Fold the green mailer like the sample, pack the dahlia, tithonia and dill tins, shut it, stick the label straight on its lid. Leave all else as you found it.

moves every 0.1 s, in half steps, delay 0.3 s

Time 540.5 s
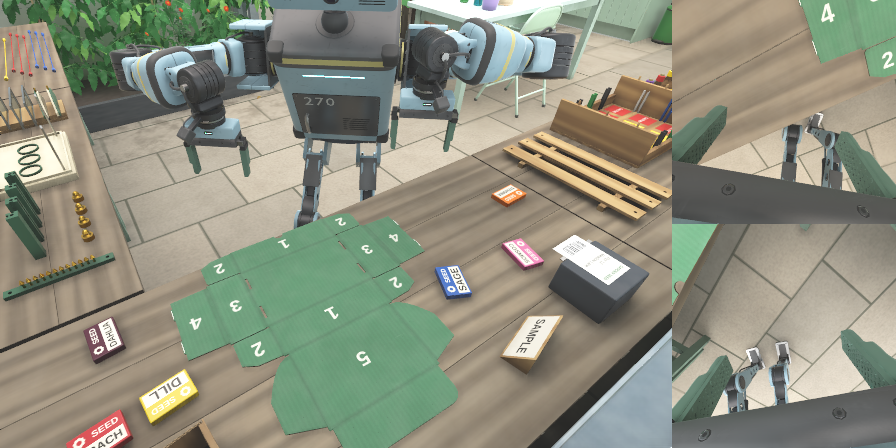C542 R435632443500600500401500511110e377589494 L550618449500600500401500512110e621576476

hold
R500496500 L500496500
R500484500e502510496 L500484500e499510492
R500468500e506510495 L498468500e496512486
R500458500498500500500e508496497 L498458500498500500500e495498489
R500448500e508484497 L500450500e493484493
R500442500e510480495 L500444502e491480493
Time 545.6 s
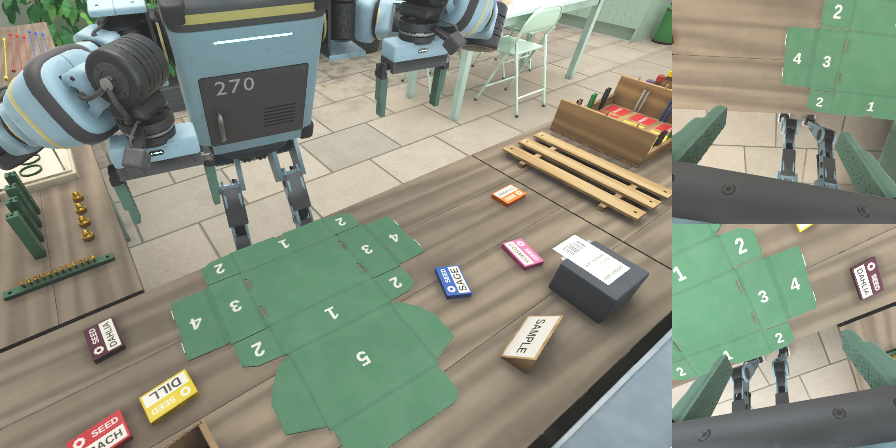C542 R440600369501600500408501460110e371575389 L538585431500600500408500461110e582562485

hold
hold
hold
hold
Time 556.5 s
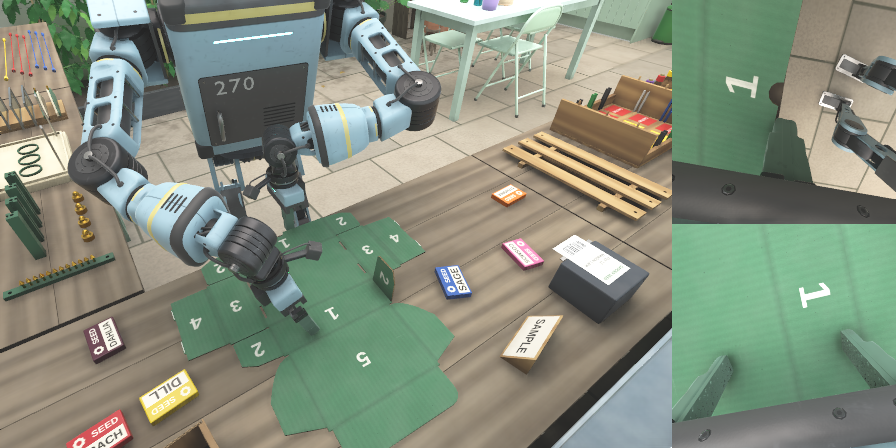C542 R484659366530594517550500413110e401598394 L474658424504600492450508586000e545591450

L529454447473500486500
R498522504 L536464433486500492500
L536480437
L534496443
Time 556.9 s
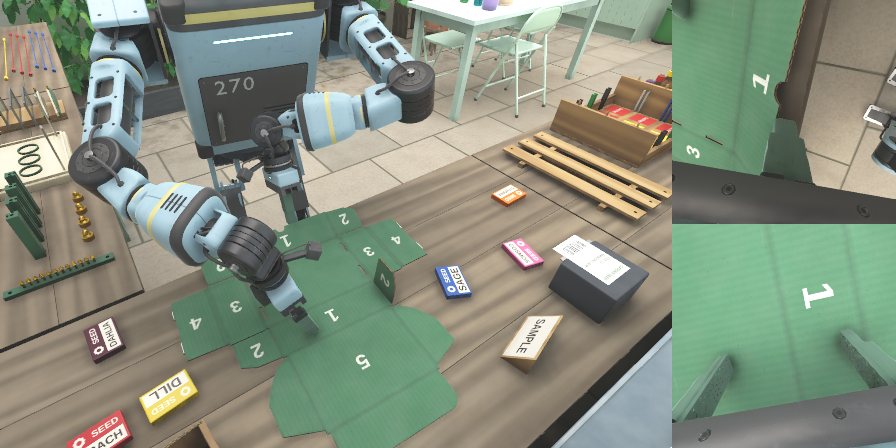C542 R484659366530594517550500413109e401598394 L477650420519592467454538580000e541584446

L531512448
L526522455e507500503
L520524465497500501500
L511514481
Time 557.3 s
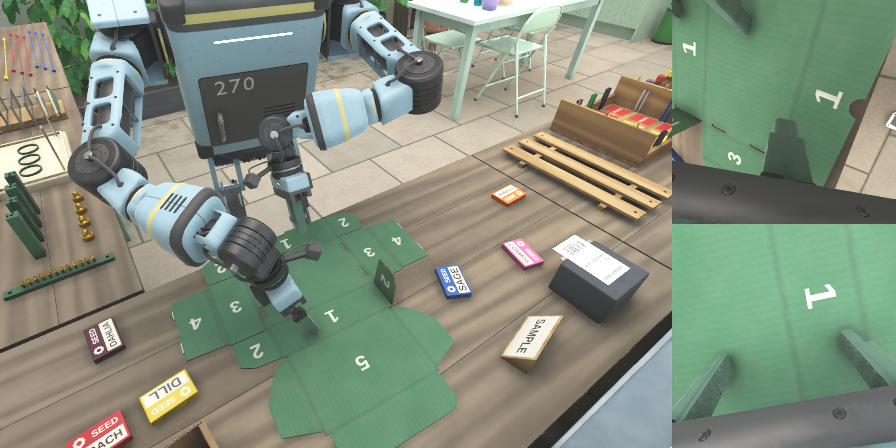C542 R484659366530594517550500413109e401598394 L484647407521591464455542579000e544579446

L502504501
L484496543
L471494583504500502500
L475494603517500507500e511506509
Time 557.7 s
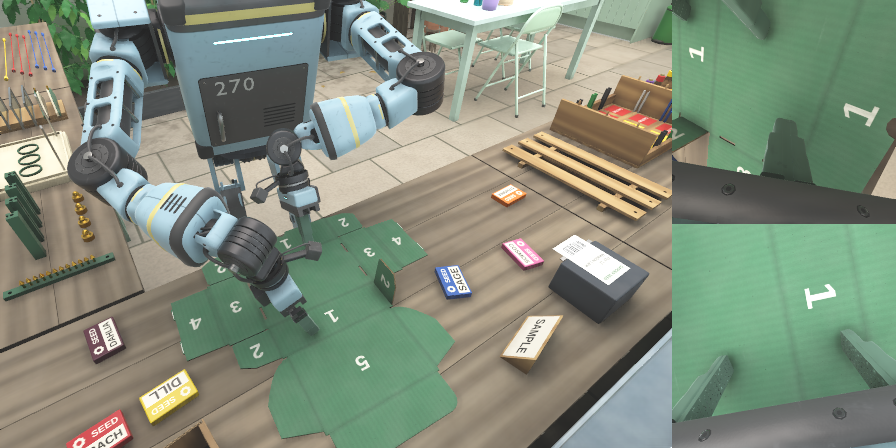C542 R484659366530594517550500413109e401598394 L487650401521590463454543578000e545580447

L495496602529500515510e532504521
L532506588537500520500e570502545
L569518571540500524516
L590520559534498521500
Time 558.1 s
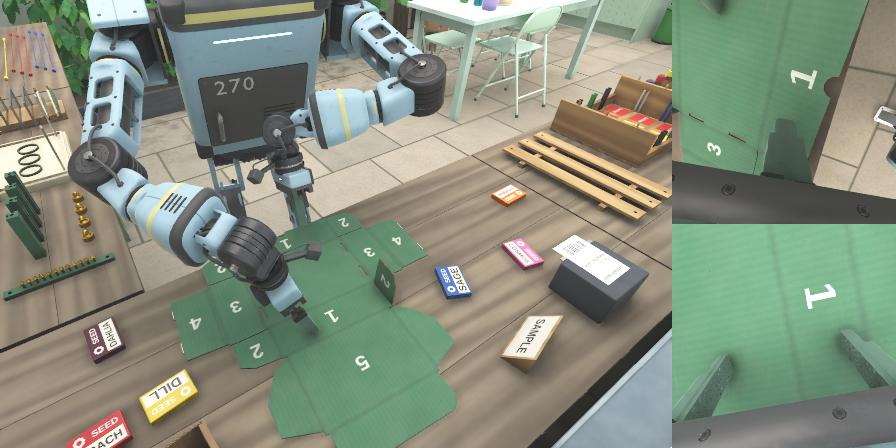C542 R484659366530594517550500413109e401598394 L483649419517594470453535581000e546581448

L588520549528498516500
L555512528516500509500
hold
hold
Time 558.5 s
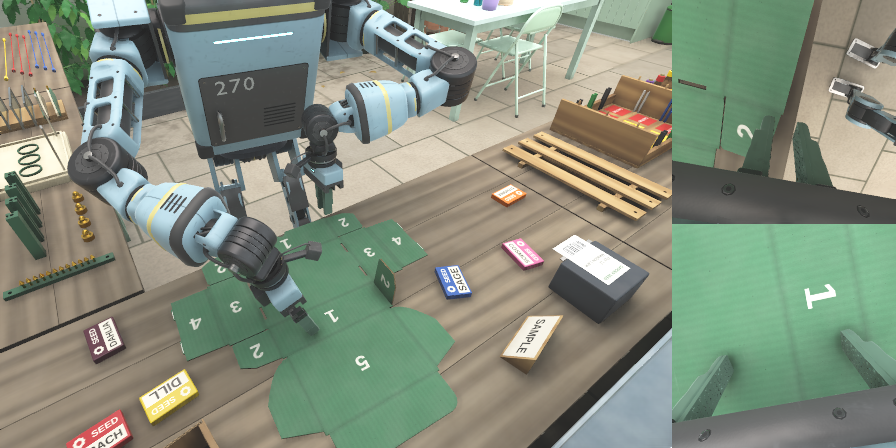C542 R484659366530594517550500413109e401598394 L498652434502600495450506586020e564582462

hold
hold
hold
L503502497
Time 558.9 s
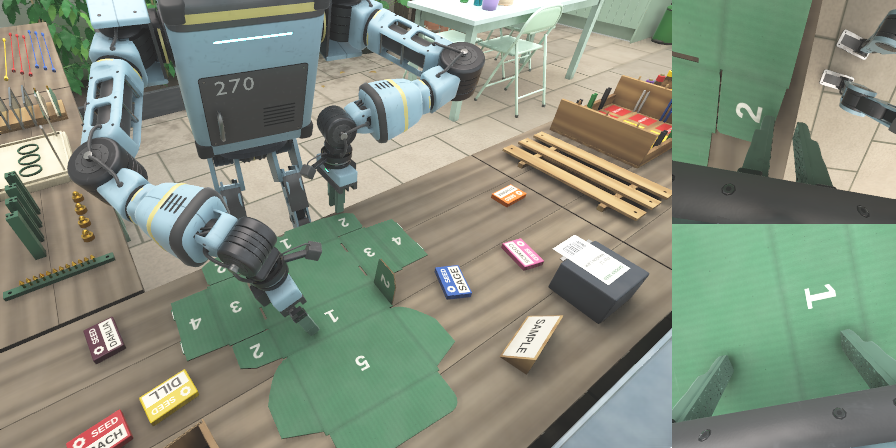C542 R484659366530594517550500413109e401598394 L502653436500600499450501587020e570582469

L504502495
hold
hold
hold
L470502494502500501491
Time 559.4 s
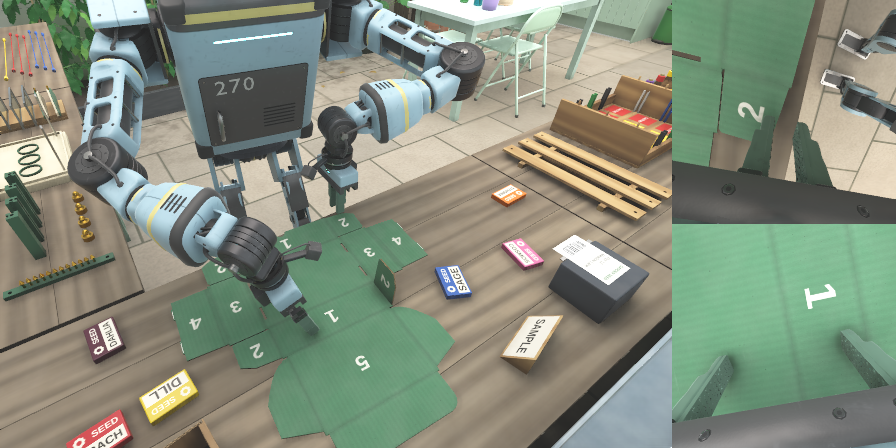C542 R484659366530594517550500413109e401598394 L503653436500600499450501587020e570582469

L440504487502502501486
L429504482
L431506479500502500495e444508448
L435508474
L438512467498502499500
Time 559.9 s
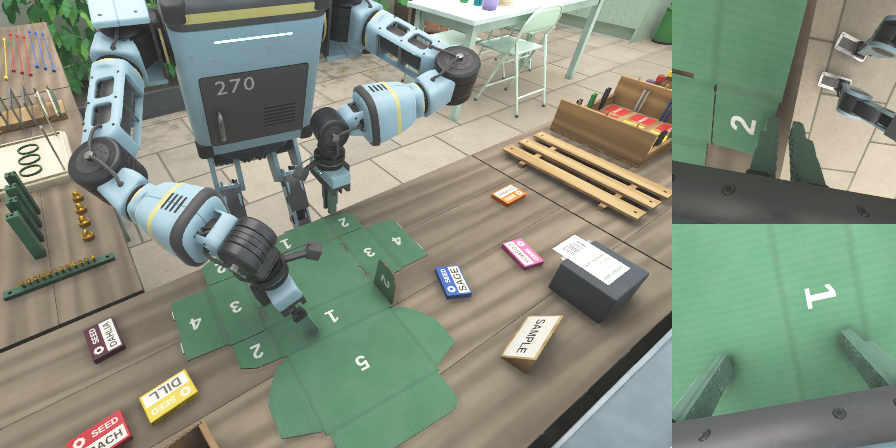C542 R484659366530594517550500413109e401598394 L496653435500600500451500587005e566584464

L443522465
L452528466500502500500
L472522479
L491508492
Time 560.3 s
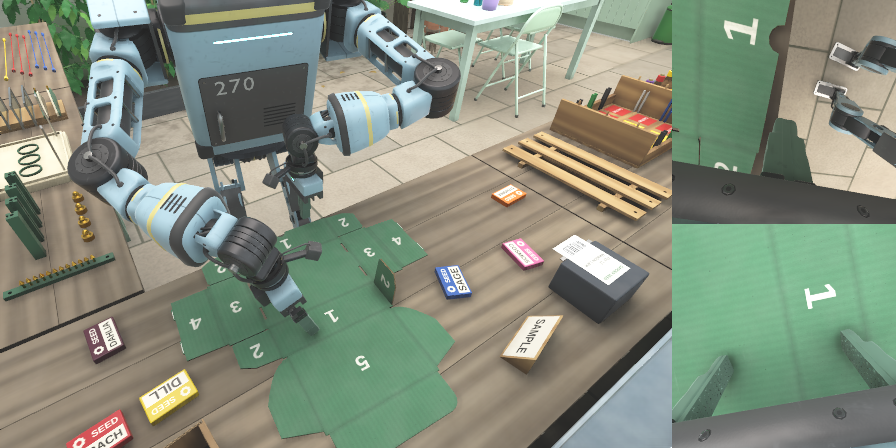C542 R484659366530594517550500413109e401598394 L481655429500600500452500588000e553586454

hold
hold
L506502492496500498500
L509500484491500496500
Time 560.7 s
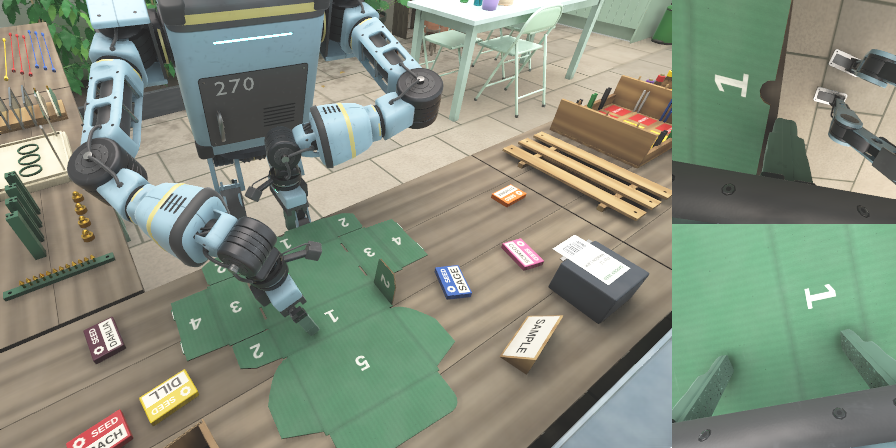C542 R484659366530594517550500413109e401598394 L474659425500600500452500588000e546589450

L508498486484500491500
L506494492477500488500
L507486490471500485500
L507482488471500485500e487478486
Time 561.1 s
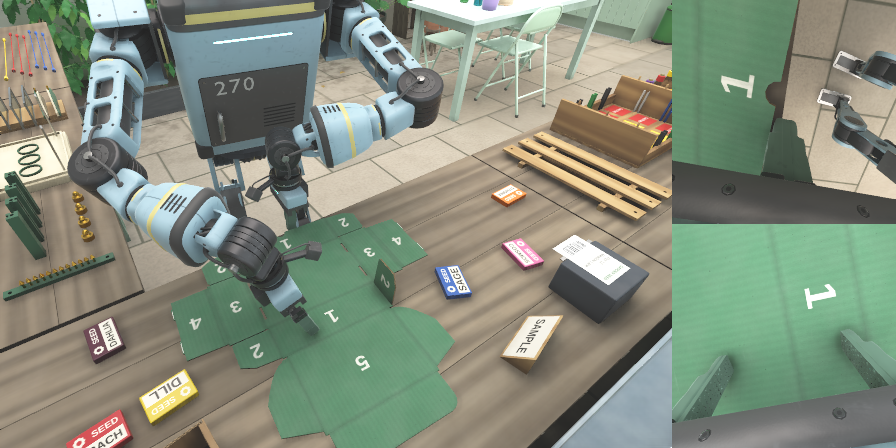C542 R484659366530594517550500413109e401598394 L475659423502600495452505588000e545588449

L509478484476500485500
L511474479480500487500
L519466467482500490500
L526460450484500491500
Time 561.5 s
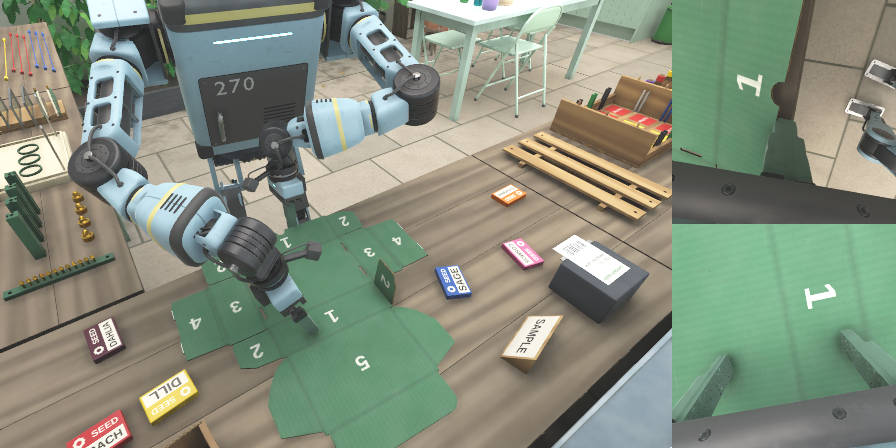C542 R484659366530594517550500413109e401598394 L476656422512597477454526585000e543586448

L531466437489500495500
L536480433
L535498434498500499500
L533514440
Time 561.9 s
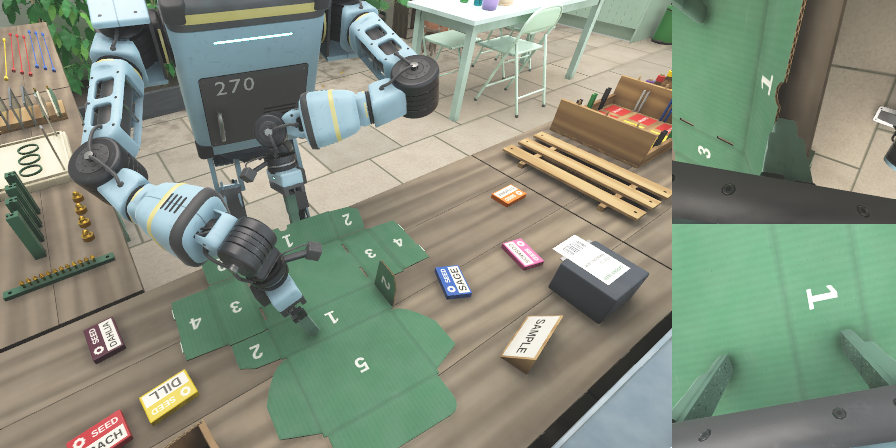C542 R484659366530594517550500413109e401598394 L479649417519591465457540580000e543580446

L528526451e503502503
L523528462
L514522478
L504512500
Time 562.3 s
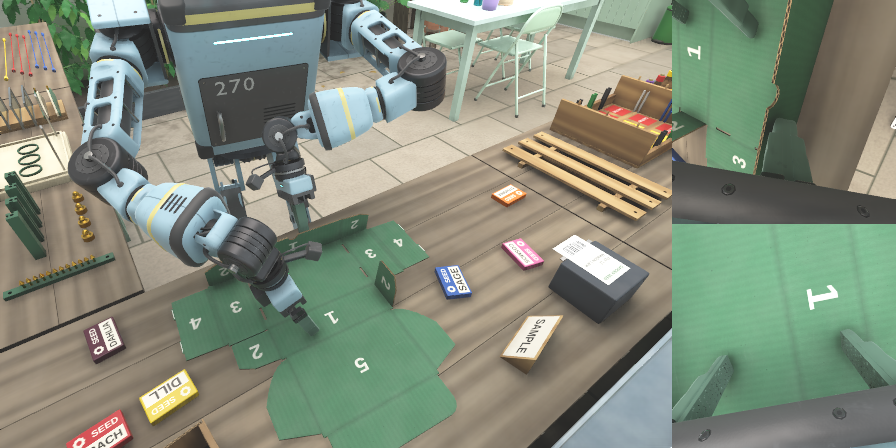C542 R484659366530594517550500413109e401598394 L486647403520590462457543579000e546578447

L488502543
L474496585504500502500
L479496604516500509500e515508511
L496498605530498515510e536502522
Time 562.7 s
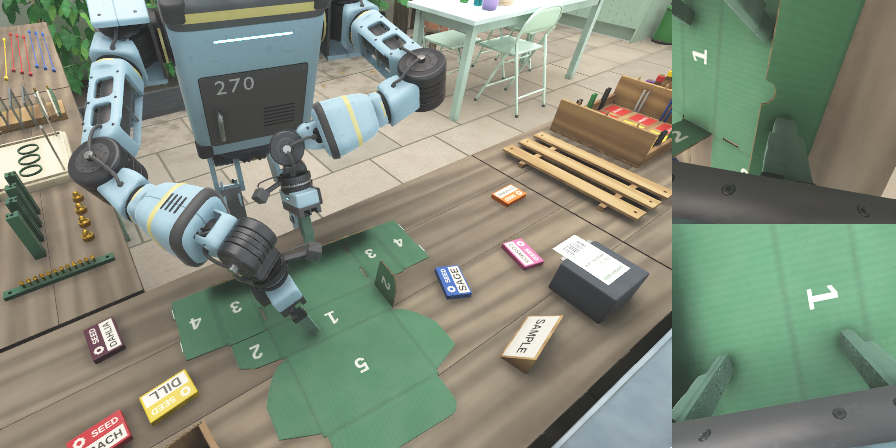C542 R484659366530594517550500413109e401598394 L488650400520590462457543579000e546578447

L535506589540498519500
L570516570541500522520
L590522559537500520500
L590520548528500516500
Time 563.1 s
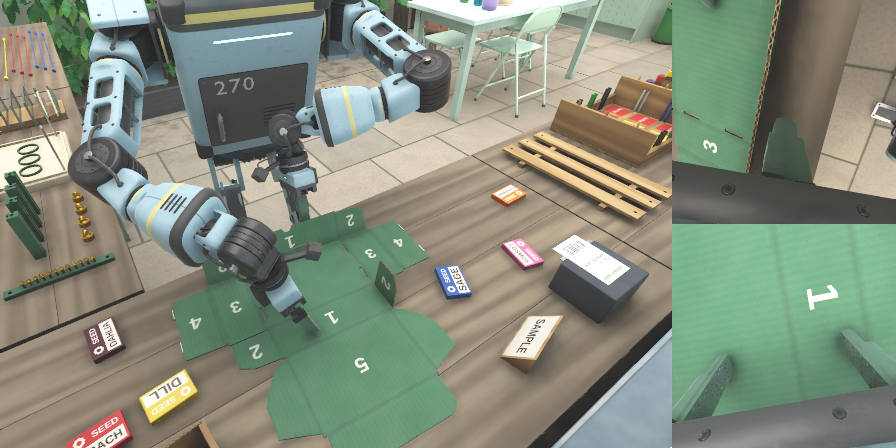C542 R484659366530594517550500413109e401598394 L485649420515595472455532583000e550580450

L556512526516500509500
hold
hold
hold
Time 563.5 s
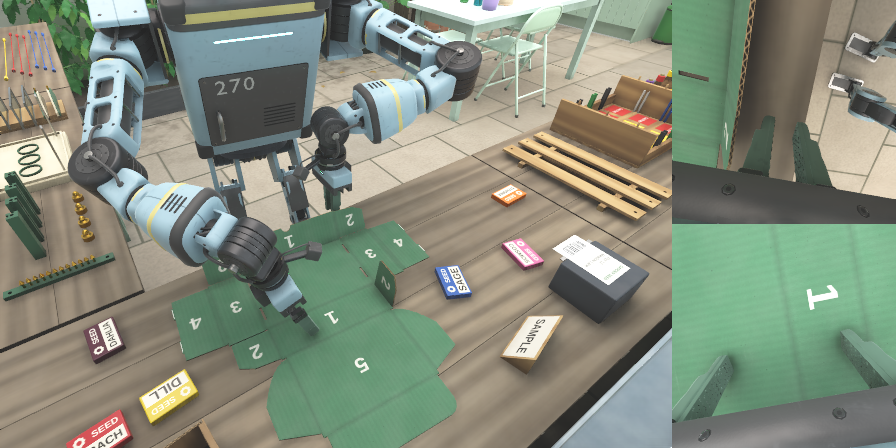C542 R484659366530594517550500413109e401598394 L504653434500600498452502588020e571580469

L524502480500500500520
L545502463500502500540
L538500462
L521500466500500500540e498490495
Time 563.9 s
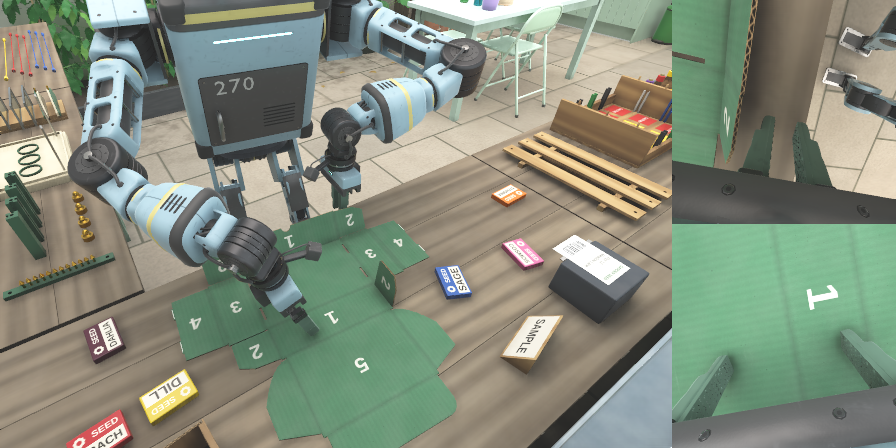C542 R484659366530594517550500413109e401598394 L504653434500600499453500588020e571580469

L506502466500500500529
L496502463500500500530
L481502463
L470500463
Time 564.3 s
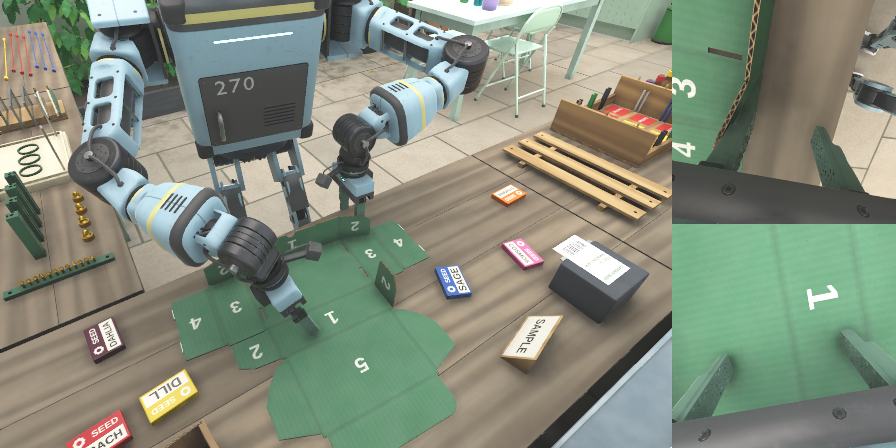C542 R484659366530594517550500413109e401598394 L512653427500600500453500588065e572578470

L462500466
L460502467500500500490
L459502474
L459502480500500500473
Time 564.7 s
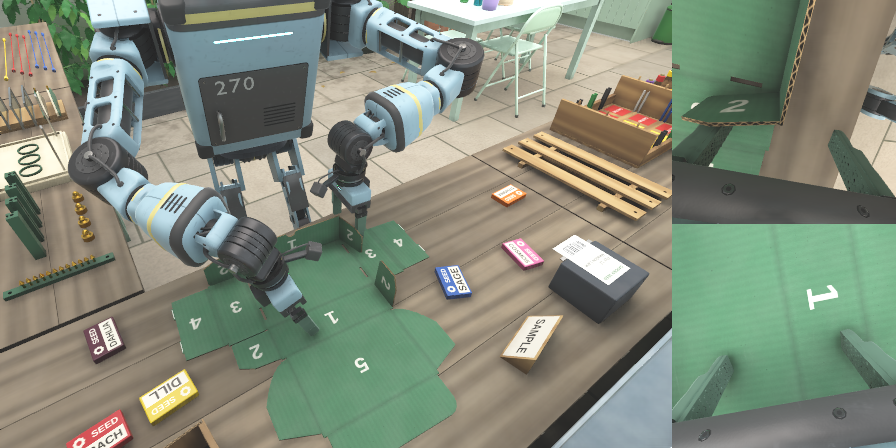C542 R484659366530594517550500413109e401598394 L508653420500600500453500588095e567579464

L463500484e471498472
L470500485500502500460
L481500483500502500470
L492502483500500500471
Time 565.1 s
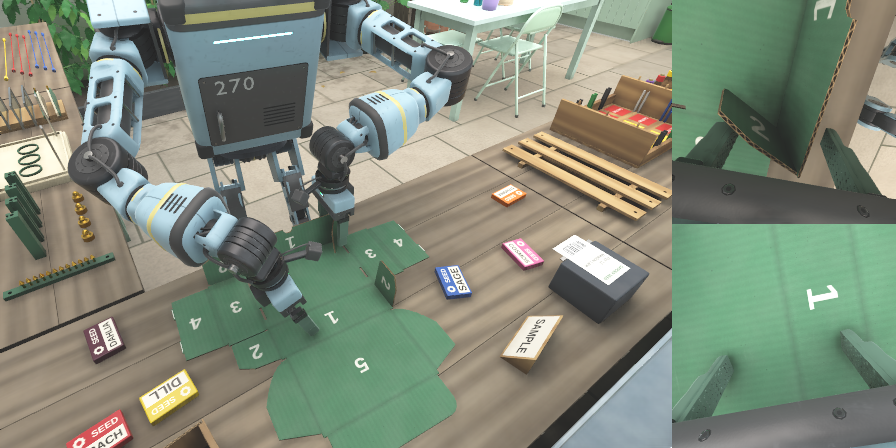C542 R484659366530594517550500413109e401598394 L499653414500600500453500588071e560580457

L501502487
L505502489500500500491
hold
hold
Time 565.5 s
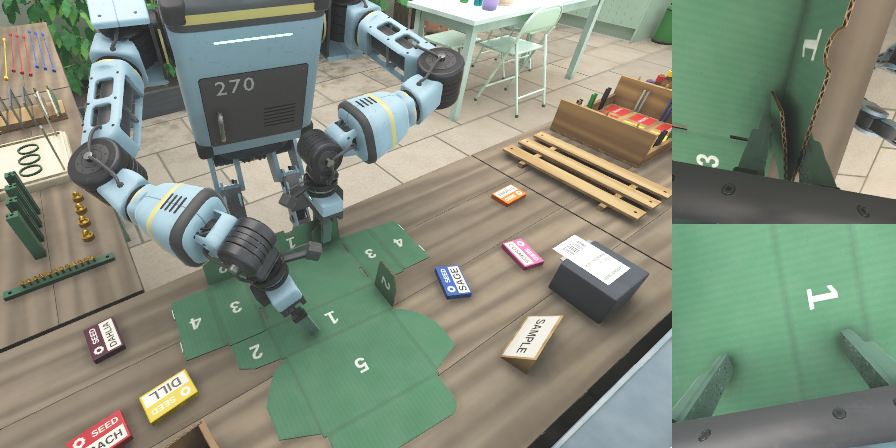C542 R484659366530594517550500413109e401598394 L494653411500600500453500588018e555580454

hold
L500498500500500500516
L500482500
L499458497
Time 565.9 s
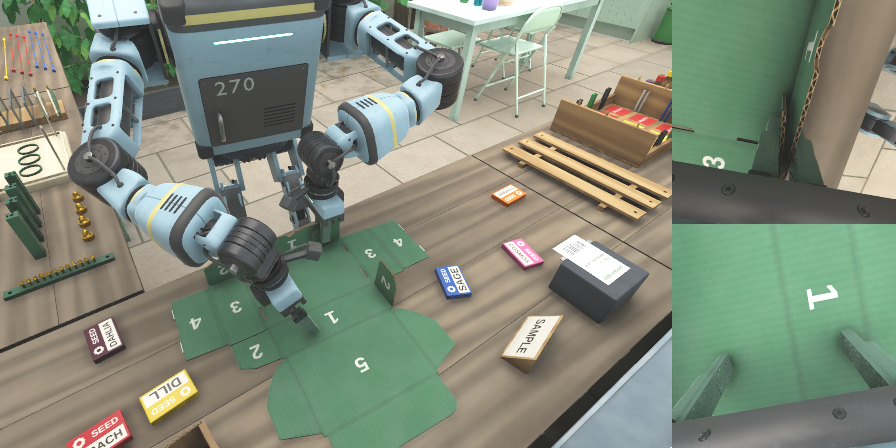C542 R484659366530594517550500413109e401598394 L495653410500600500453500588010e555580453

L495428487502500501497
L495410472502500501532
L512434438498500506500e491464490
R496514505499500502494 L525480413494500508540e487490490
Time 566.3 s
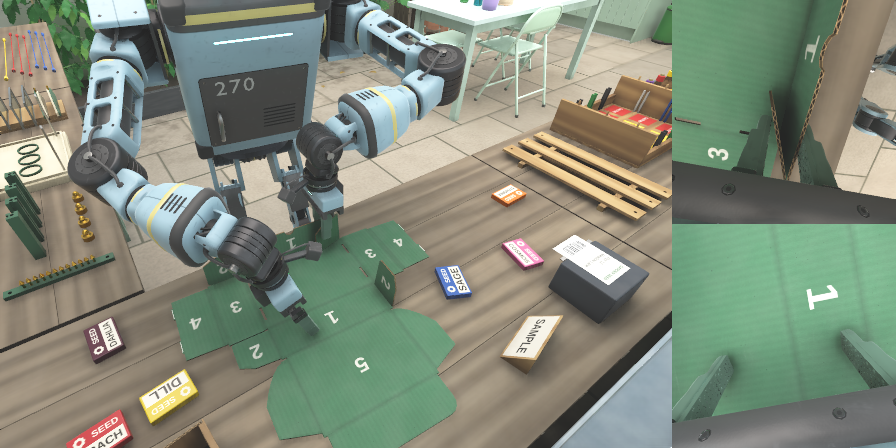C542 R484659366530594517550500413109e401599394 L494647410500600500453500588026e556578453

R481476498498500506500 L505530413491500516540e479526489
R461432494494500508478 L472566429488502523540e474554491
R439410504492502509500 L462590451485502524530e480568500
R421426527493502512471 L469602476485500524500e491572511
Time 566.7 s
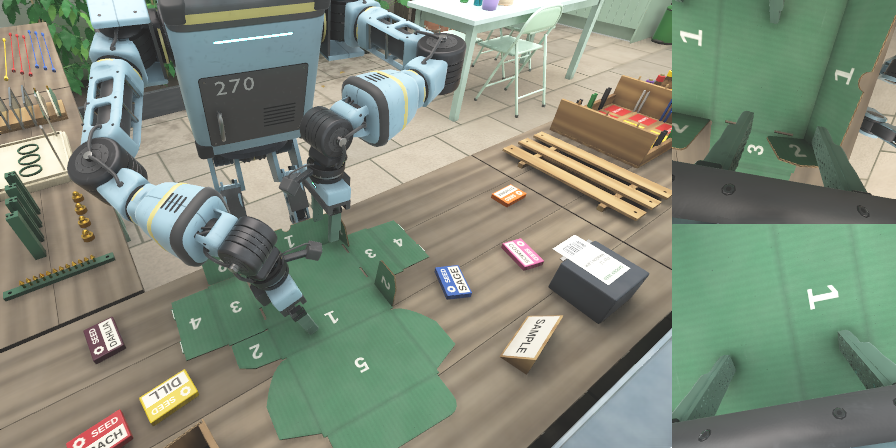C542 R483658366528595517550501413103e400598393 L496638394493600497453500588075e553574450

R408448541494502513500 L483588493491500516500
R402458549494500513471e406472501 L494560498
R400468555494500513500e405474507 L498534499
R402472560497502512473e412478512
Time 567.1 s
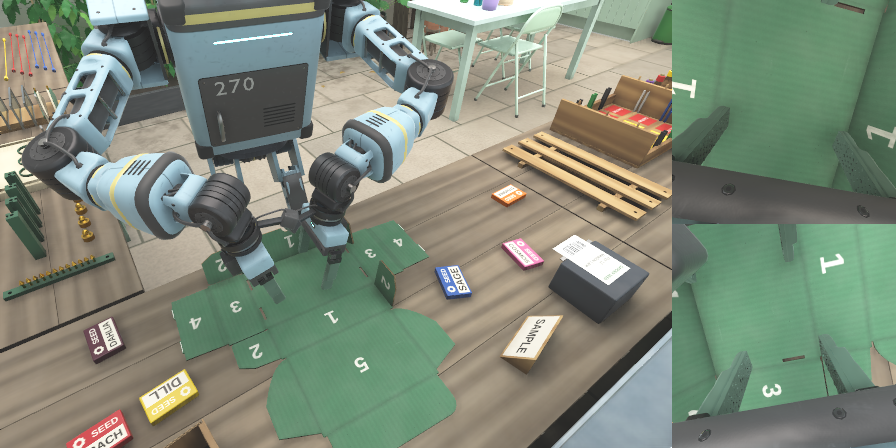C542 R467641370521597510549499413060e383590390 L490657386477597488453500589105e549587451

R413484571497502512500 L499526502
R425500583494502513500
R438526582494502513500
R453554569496502514500
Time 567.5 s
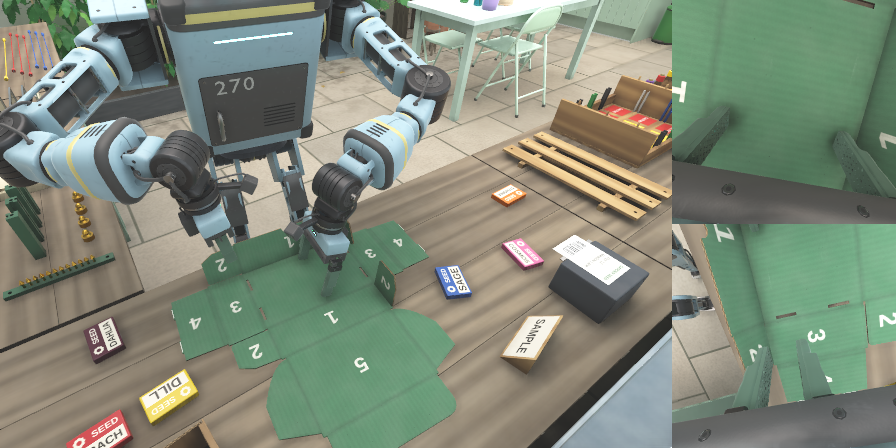C542 R448635382513599506548499412020e368586392 L490658386477597488454500589105e549588452

R477586538496502514500
R497598507495500511500
R503566497
R502522496499500502500
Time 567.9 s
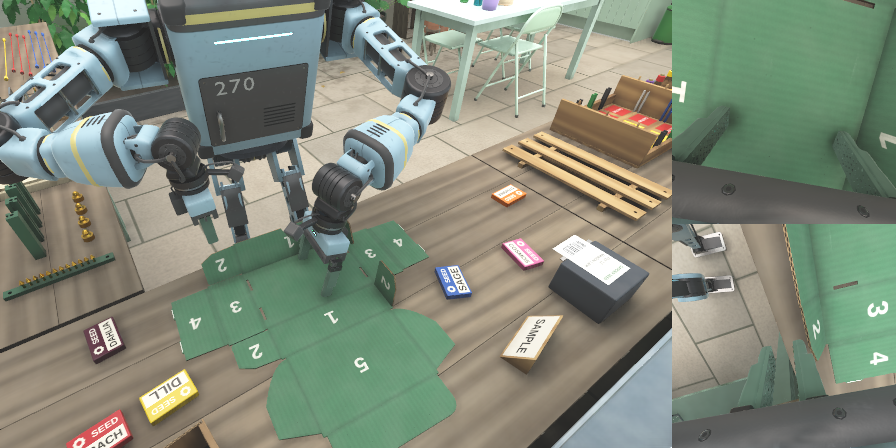C542 R436643398504600501547499412020e357587396 L490658386477597488454500589105e549588451

hold
hold
hold
hold
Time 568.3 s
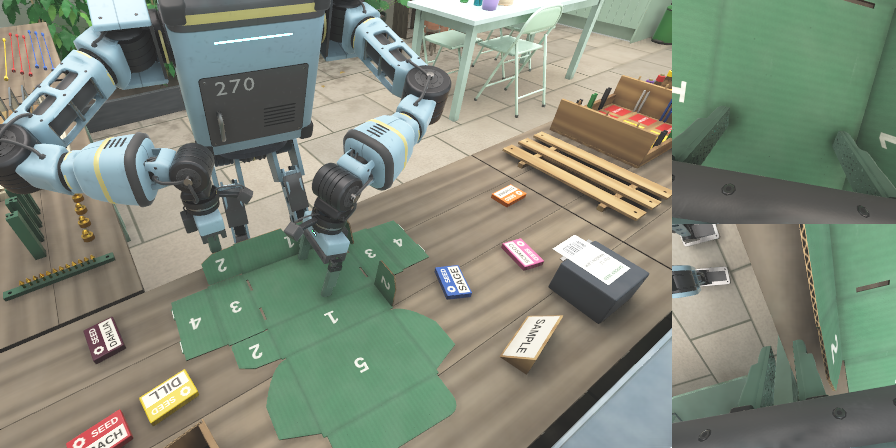C542 R437654399500600500547500412020e360594397 L490658386477597488454500589105e549588451

R500502496
R501502494
hold
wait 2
R504500476500500500520
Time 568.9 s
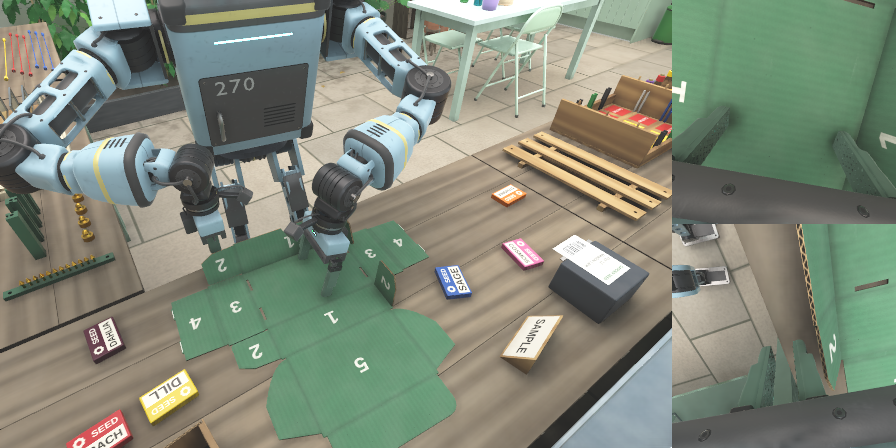C542 R437654398500600500547499412020e360594397 L490658386477597488454500589105e549588451

R506500455500500500540
R509502454e512488492
R513502464502502501537
R522500475
R533502484500500500523
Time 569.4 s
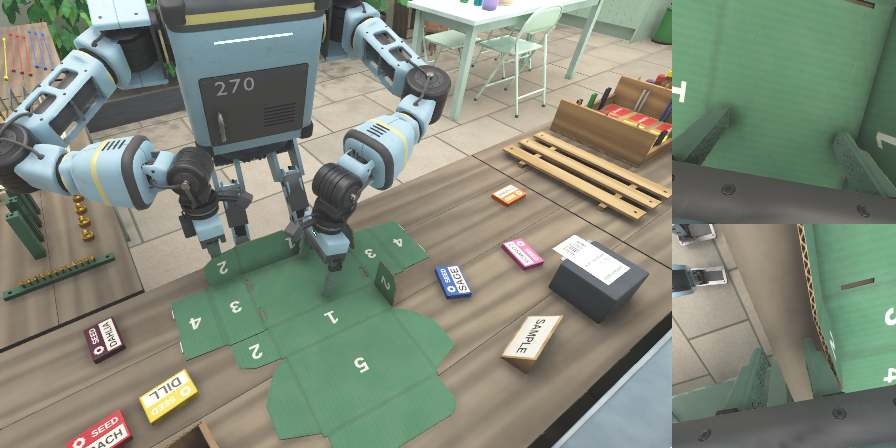C542 R437654394500600499547499412043e360593397 L490658386477597488454500589105e549588451

R542502494
R547502503
R548500510
R548502514500500500490
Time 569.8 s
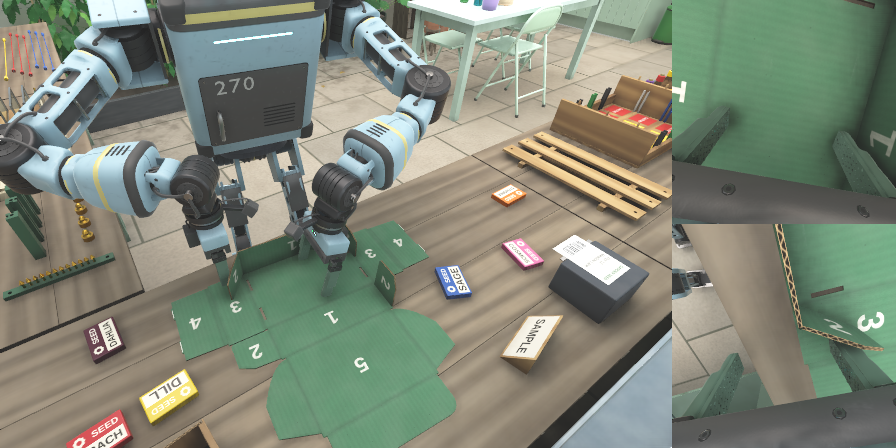C542 R442654388500600500546500411094e366592395 L490658386477597488454500589105e549588452

R544502519
R541502522500500500467
R535502520
R528502516501498498460
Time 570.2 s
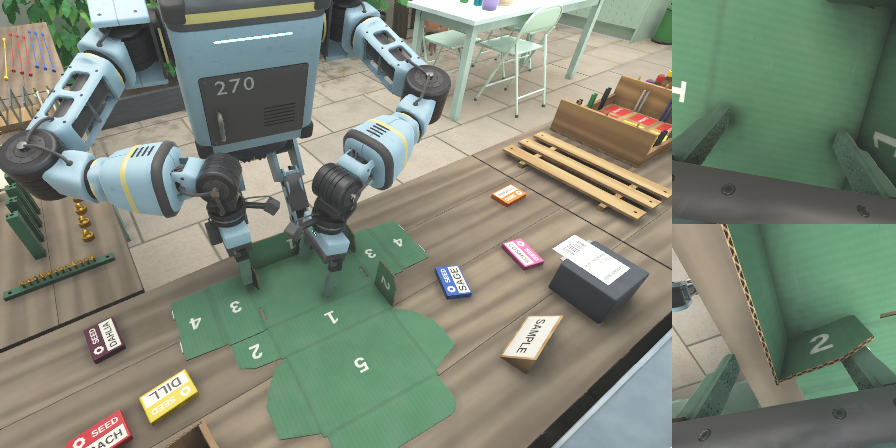C542 R452654390500600500546500411093e375594393 L490658386477597488454500589105e549588452

R521502507501498498470
R519502497500500500472
R513502490
R507502490500500500490
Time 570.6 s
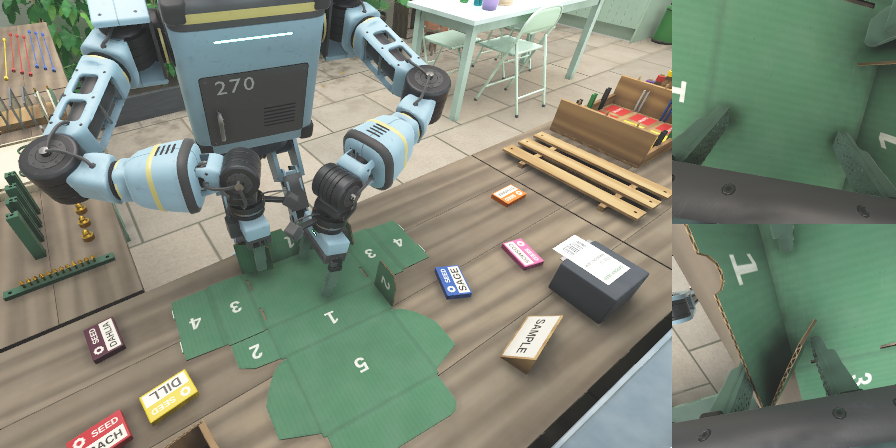C542 R460654395500600500546500411046e383596392 L490658386477597488454500589105e549588451

R503502493
R500502496502500501500
hold
R499498497502500501515
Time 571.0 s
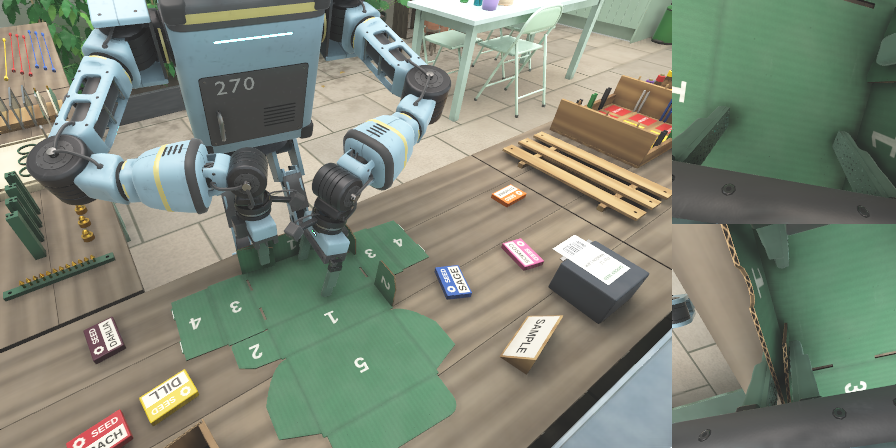C542 R463654394500600499546499411011e385596392 L490658386477597488454500589105e549588452

R499482497
R501460498
R506442501
R512434498e512464488
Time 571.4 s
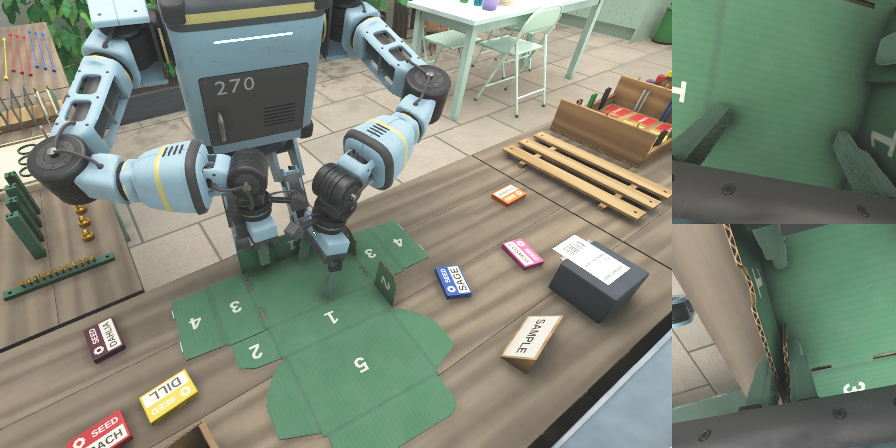C542 R463654394500600500547500412013e386596392 L490658386477597488454500589105e549588452

R522438485
R531450470
R534474452
R530492435500506500492
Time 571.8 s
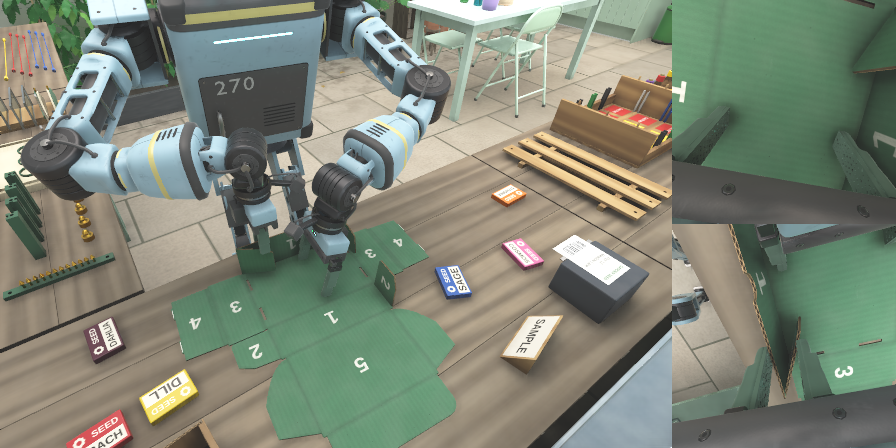C542 R464642394500600500547500412026e387591390 L490658386477597488454500589105e549588452

R521506426500530500500
R508514425498554499491
R496518424498566499500
R488520427501568498492
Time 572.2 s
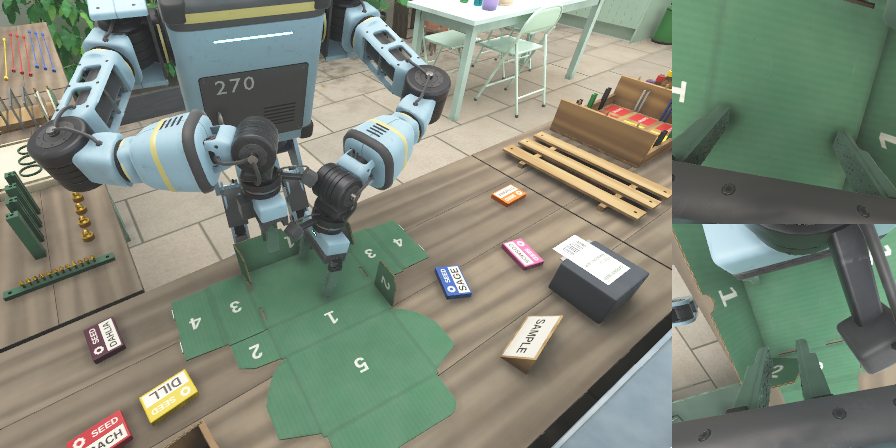C542 R470635385500600500545500411018e394586389 L490658386477597488454500589105e549588452

R481522428501568498500
R476524431498568499500e496502500
R470526435497568501500e494500499
R464526437500568500500
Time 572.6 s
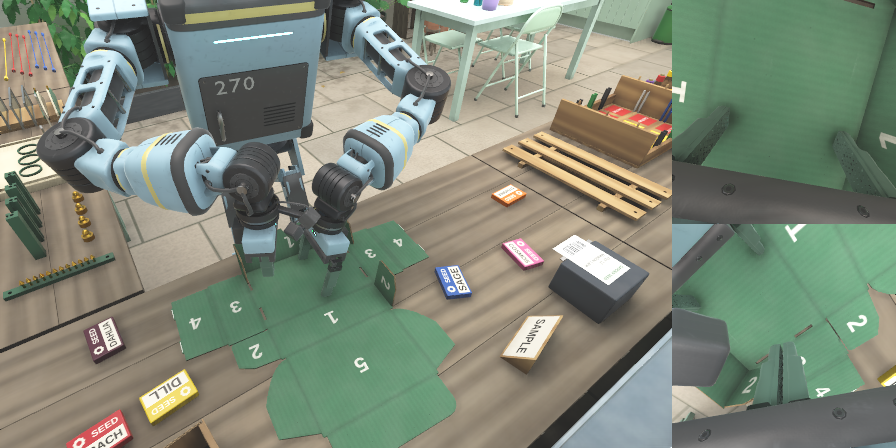C542 R470638369500600500500500400000e396587389 L490658386477597488454500589105e549588452

R461528439500568500500
R459528439498568499500
R463530440498568499500
R464538443500564500500
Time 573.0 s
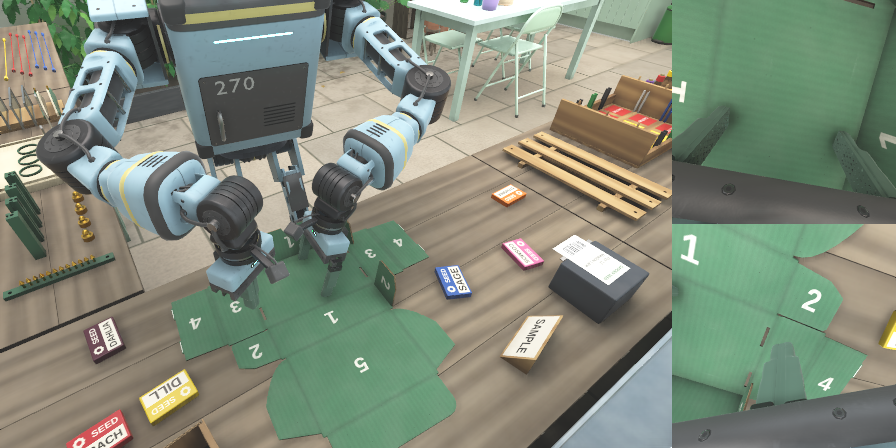C542 R464643354500600500450500413000e395588390 L490658386477597488454500589105e549588452

R473552456500538500500
R483560469
R493554482
R499540493
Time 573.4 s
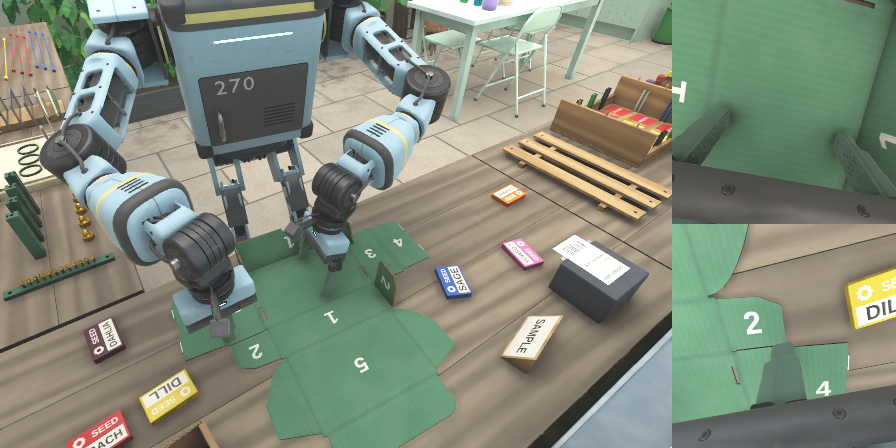C542 R455650342500600500414500449000e396591390 L490658386477597488454500589105e549588452

R502522496500500500500
hold
hold
R514506504
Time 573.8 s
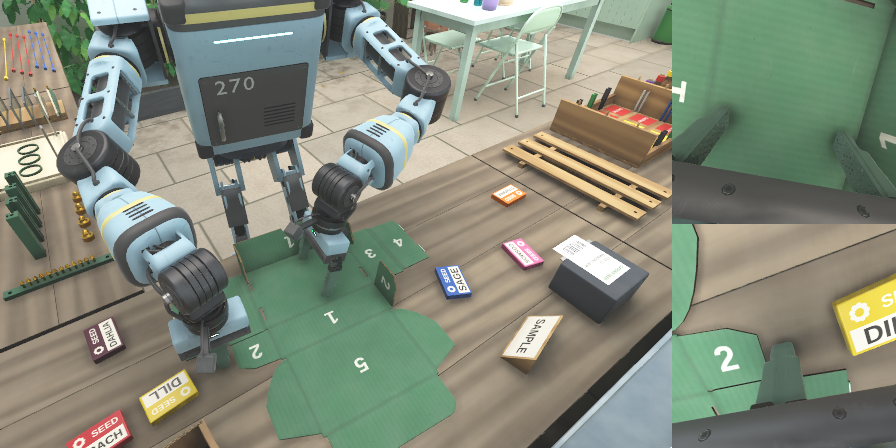C542 R453661338500600500412500453000e400594392 L490658386477597488454500589105e549588452

R525502508
R525500508
R512498503
R506494501
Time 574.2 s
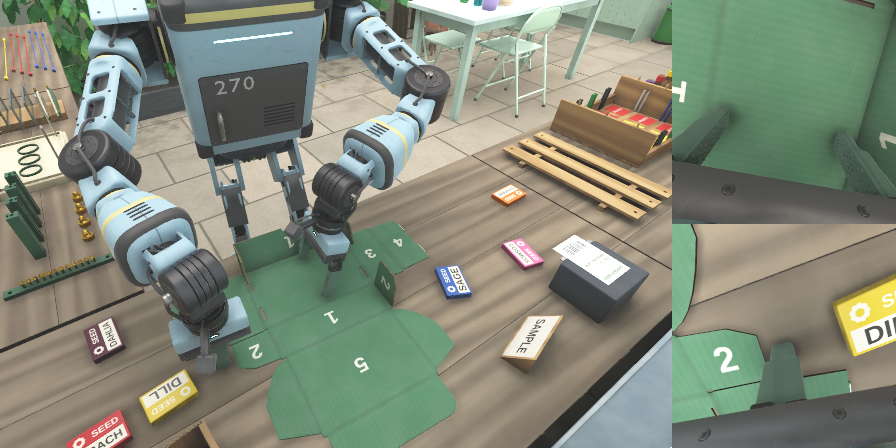C542 R453661338500600500411500454000e400594392 L490658386477597488454500589105e549588452

R508488501
R510480502
R511472505e492484492
R515468506
